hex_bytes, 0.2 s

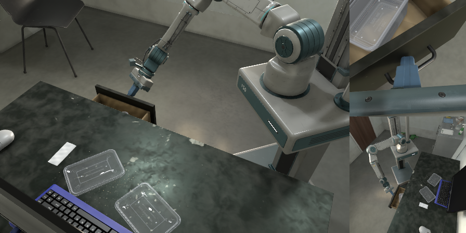R -211 844 957, -60 71 -38, -53 1 85, 0. Camera 1541, -1 71 70, 100 1 0

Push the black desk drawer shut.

9416F393C7FF800801FF5
